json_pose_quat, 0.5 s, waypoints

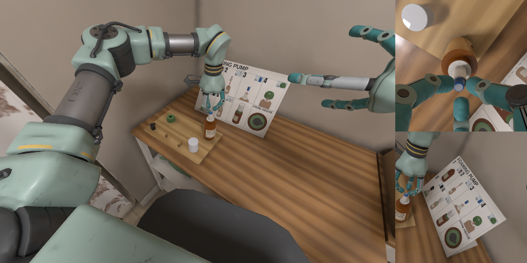R 466 -124 1227, 74 60 -29, 62 -79 -4, 142, tips 0 -82 147, 71 41 147, -71 41 147. L 574 143 989, -1 -1 -100, 68 73 -1, 16, tips 0 15 147, 15 -8 147, -15 -8 146. Base. Head 20 47. Camera 101 26 1367, 64 23 -73, 34 -94 0
{"right": {"position": [0.466, -0.124, 1.227], "rotation": [0.210, -0.764, -0.250, -0.556], "gripper": 0.142, "thumb": [0.000, -0.082, 0.147], "index": [0.071, 0.041, 0.147], "middle": [-0.071, 0.041, 0.147]}, "left": {"position": [0.574, 0.143, 0.989], "rotation": [0.001, -0.367, -0.930, 0.005], "gripper": 0.016, "thumb": [0.000, 0.015, 0.147], "index": [0.015, -0.008, 0.147], "middle": [-0.015, -0.008, 0.146]}, "base": [0.000, 0.000, 0.000], "head": [0.350, 0.821]}

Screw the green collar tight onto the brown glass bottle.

{"right": {"position": [0.466, -0.123, 1.227]}, "left": {"position": [0.594, 0.254, 0.990], "rotation": [-0.001, -0.298, -0.955, 0.004], "gripper": 0.080, "thumb": [0.000, 0.048, 0.147], "index": [0.042, -0.024, 0.147], "middle": [-0.042, -0.024, 0.147]}, "base": [0.000, 0.000, 0.001]}
